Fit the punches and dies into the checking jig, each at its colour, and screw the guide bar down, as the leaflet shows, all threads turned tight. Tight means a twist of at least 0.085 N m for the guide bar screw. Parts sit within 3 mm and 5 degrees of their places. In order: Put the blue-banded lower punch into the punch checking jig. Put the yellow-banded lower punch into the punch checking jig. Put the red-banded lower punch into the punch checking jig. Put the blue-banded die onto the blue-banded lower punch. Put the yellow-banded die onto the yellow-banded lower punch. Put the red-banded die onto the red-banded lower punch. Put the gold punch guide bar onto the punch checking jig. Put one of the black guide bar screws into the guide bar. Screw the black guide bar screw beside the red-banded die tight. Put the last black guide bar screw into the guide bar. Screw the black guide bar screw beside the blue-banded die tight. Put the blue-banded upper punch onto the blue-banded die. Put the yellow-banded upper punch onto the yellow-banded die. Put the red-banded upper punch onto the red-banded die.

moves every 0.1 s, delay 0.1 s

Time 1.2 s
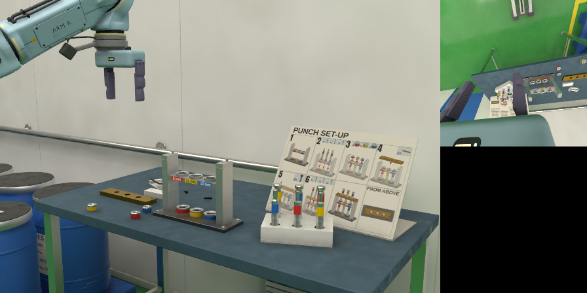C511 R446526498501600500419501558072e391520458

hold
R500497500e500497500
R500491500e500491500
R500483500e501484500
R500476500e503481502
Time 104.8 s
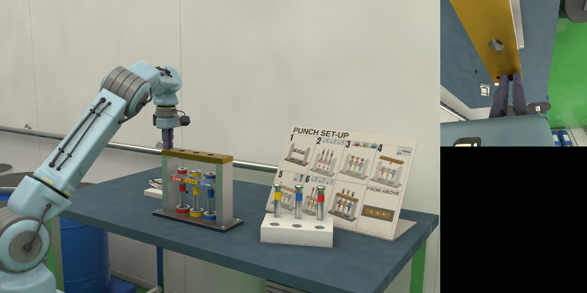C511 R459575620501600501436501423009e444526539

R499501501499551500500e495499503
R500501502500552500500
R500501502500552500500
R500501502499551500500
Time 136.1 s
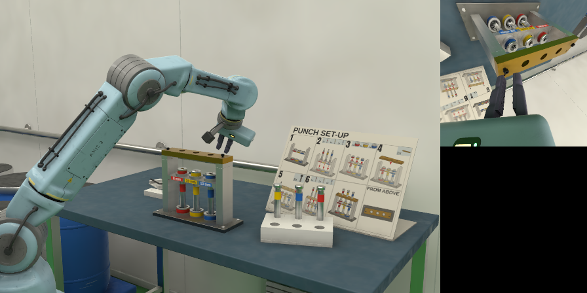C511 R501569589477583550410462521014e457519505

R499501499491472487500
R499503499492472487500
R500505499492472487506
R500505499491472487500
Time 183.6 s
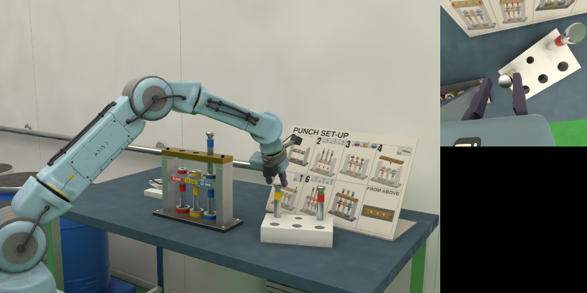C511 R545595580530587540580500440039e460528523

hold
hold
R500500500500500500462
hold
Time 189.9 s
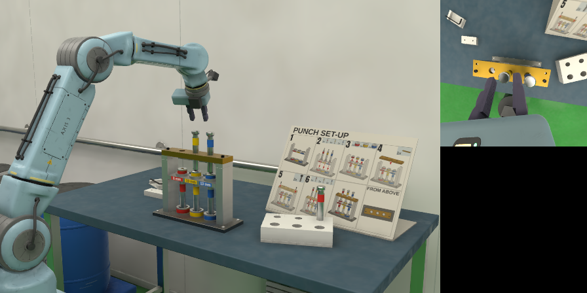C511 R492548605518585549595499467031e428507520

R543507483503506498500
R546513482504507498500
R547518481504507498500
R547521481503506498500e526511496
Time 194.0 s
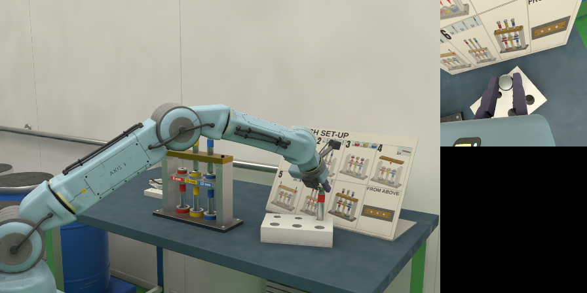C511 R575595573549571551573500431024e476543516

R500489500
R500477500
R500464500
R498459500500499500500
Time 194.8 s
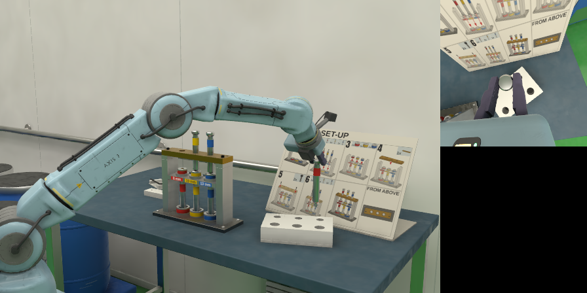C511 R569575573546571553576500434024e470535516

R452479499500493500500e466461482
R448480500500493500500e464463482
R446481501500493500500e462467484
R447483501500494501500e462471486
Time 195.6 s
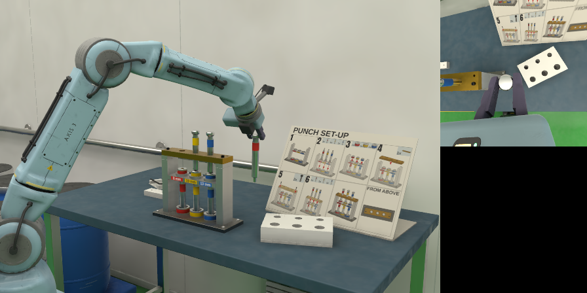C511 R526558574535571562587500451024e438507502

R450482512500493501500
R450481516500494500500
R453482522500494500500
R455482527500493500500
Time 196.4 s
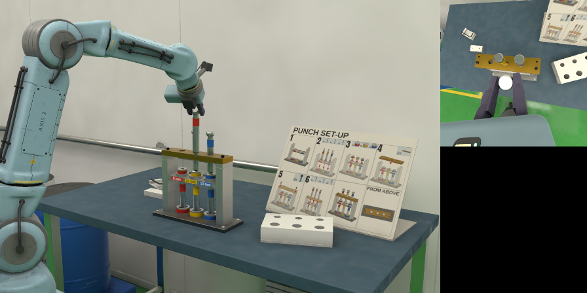C511 R485543591522571567595500468024e416499501

R480497540500493500500
R486501539501494500500
R493505533501495500500
R497506526500496500500
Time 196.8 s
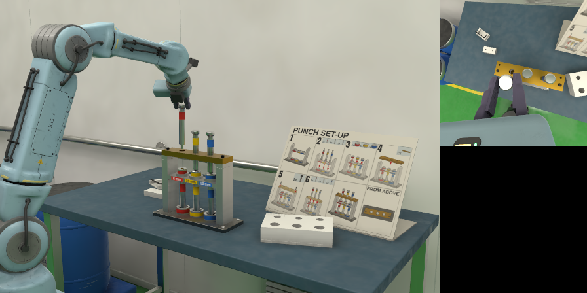C511 R476542609515571569598501478024e419501508

R499504516
hold
hold
hold
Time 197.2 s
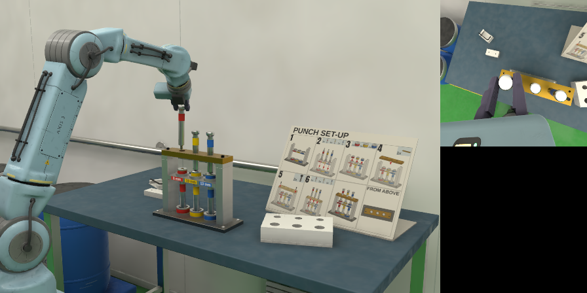C511 R475544616513571569598501481024e423503513

hold
R499505499500500499500
R499511499501500498500
R499512499e503499496
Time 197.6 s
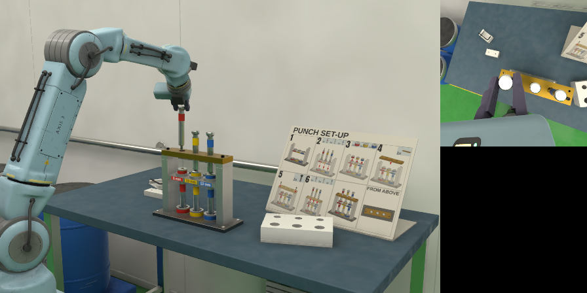C511 R475544616513571569598500481024e423503513

R499510499
R500513499
R500517500
R500520499
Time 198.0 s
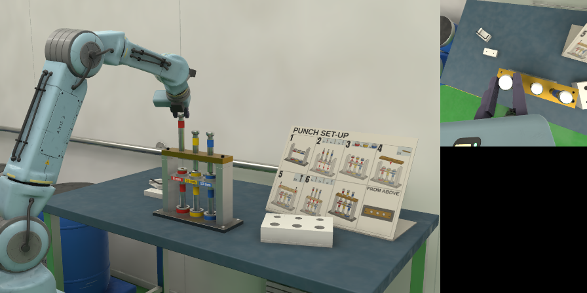C511 R475551616514570570598499481024e424503512

R500520499
R500516500
R500511500
R500508500
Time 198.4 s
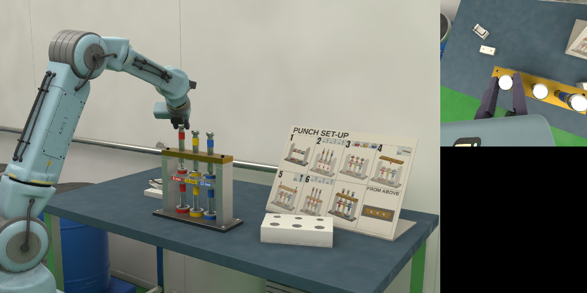C511 R475558616514570570598499481024e425504513

R500507500
hold
R500501499
hold
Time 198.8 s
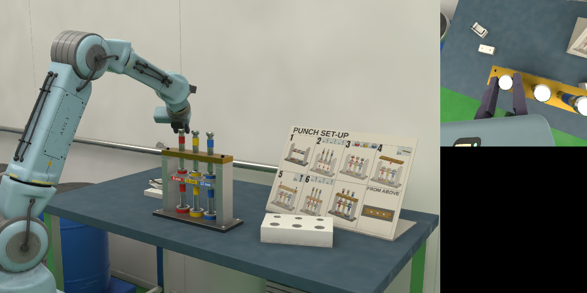C511 R475561616514570570598499481024e426504513

hold
R500502500499500500510
R500502500499500500506
hold
hold
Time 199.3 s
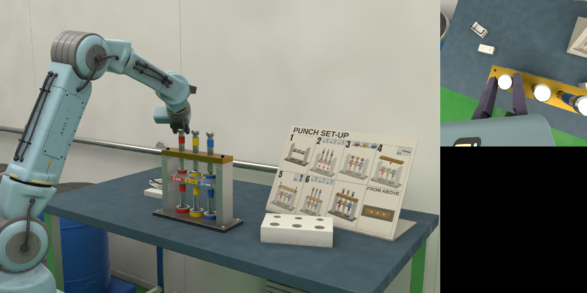C511 R475562616514570570598499481031e426504513

hold
hold
hold
hold
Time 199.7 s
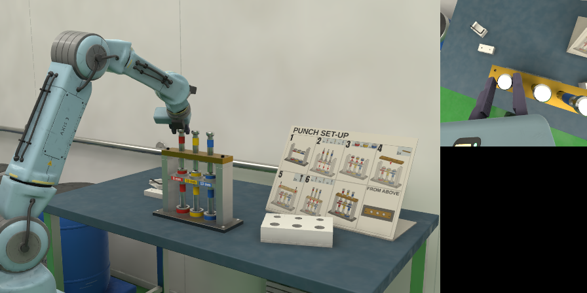C511 R475562616514571569598499481030e426504513

R501484500
R501469498500500500540
R493469487500500500540
R486479477500500500540
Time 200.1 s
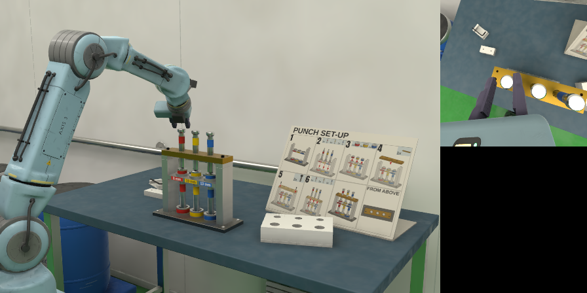C511 R475553615514571569598499482036e423502511

R481482471
R481483471
R481483471
R483484473
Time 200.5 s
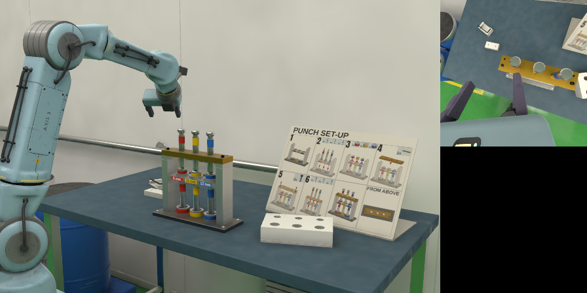C511 R467545603514570570598499481072e411498500

R489490483
hold
hold
hold
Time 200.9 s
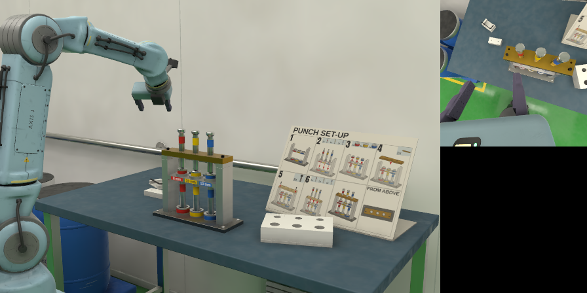C511 R463542597514571570598499481072e407497497

hold
R500500500
hold
hold
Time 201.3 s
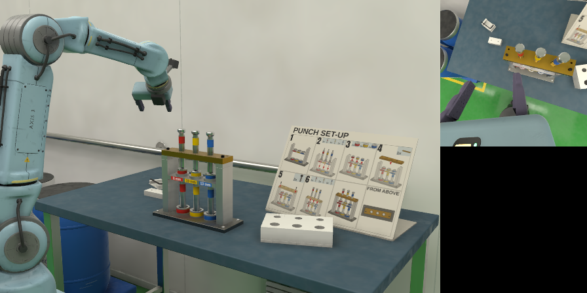C511 R463542597514571569598499481072e407497497

hold
hold
hold
hold
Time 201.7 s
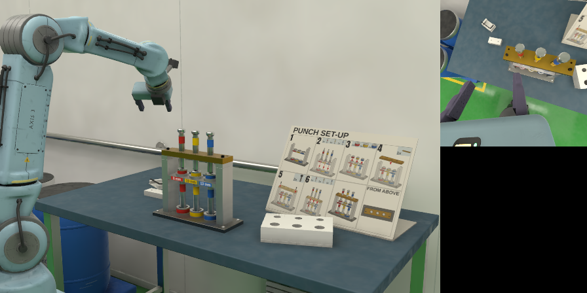C511 R463542597514571569598499481072e407497497

done
